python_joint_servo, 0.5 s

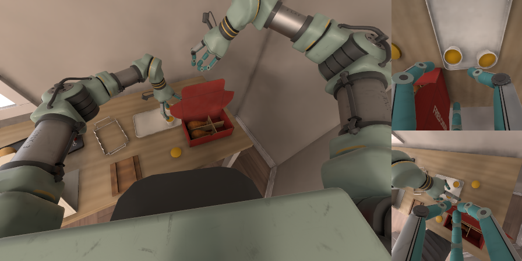R joints 94 36 -80 89 -105 80 -60, 611 -91 329, 28 50 -82, 8 -86 -50, 11, tips 0 -21 147, 9 5 147, -8 5 147. L joints 80 15 -89 63 -118 92 56, 605 53 102, -1 -18 -98, 80 59 -12, 95, tips 0 32 147, 48 -28 147, -69 -40 147. Torso joints 459. Base. Head -8 56. Camera 99 -10 632, 55 -7 -83, -13 -99 0
right.servo_j([1.646, 0.629, -1.392, 1.549, -1.838, 1.403, -1.050])
right.gripper.move(0.011)
right.move_thumb(0.000, -0.021, 0.147)
right.move_index(0.009, 0.005, 0.147)
right.move_middle(-0.008, 0.005, 0.147)
left.servo_j([1.396, 0.259, -1.557, 1.094, -2.057, 1.601, 0.984])
left.gripper.move(0.095)
left.move_thumb(0.000, 0.032, 0.147)
left.move_index(0.048, -0.028, 0.147)
left.move_middle(-0.069, -0.040, 0.147)
torso.move(0.459)
base.move(0.000, 0.000, 0.000)
head.move(-0.131, 0.974)

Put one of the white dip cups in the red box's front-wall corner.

right.servo_j([1.646, 0.629, -1.392, 1.548, -1.838, 1.403, -1.050])
right.gripper.move(0.010)
left.servo_j([1.364, 0.250, -1.557, 1.072, -2.065, 1.571, 0.982])
left.gripper.move(0.097)
left.move_middle(-0.071, -0.041, 0.146)
head.move(-0.129, 0.973)
